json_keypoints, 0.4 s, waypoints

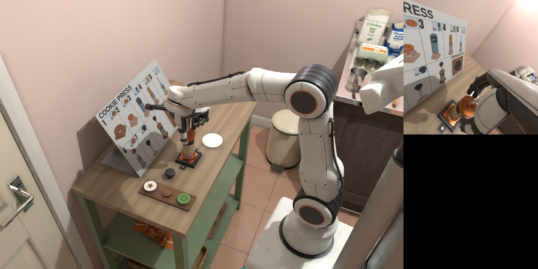R 590 -126 144, -2 0 -100, 33 -94 -1, 68, tips 21 22 177, 34 111 178, 9 111 178, -14 57 93, -30 56 85. Base. Camera 28 691 1057, 38 -62 -68, -85 -52 0
{"arm": {"points": [592.0, -126.2, 264.4, 575.3, -84.8, 144.7, 604.6, -167.7, 144.2], "thumb": [21.1, 21.7, 176.6], "index": [34.0, 111.1, 178.2], "middle": [8.6, 110.9, 177.8], "ring": [-13.8, 57.0, 93.3], "little": [-30.1, 55.8, 84.7]}, "base": [0.0, 0.0, 0.000]}

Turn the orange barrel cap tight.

{"arm": {"points": [588.1, -126.4, 265.6, 553.4, -99.8, 145.6, 622.9, -153.5, 145.7], "index": [33.9, 111.6, 178.0], "middle": [8.6, 111.2, 177.9], "ring": [-13.8, 57.0, 93.0], "little": [-30.5, 56.0, 84.2]}, "base": [-0.1, 0.0, 0.000]}
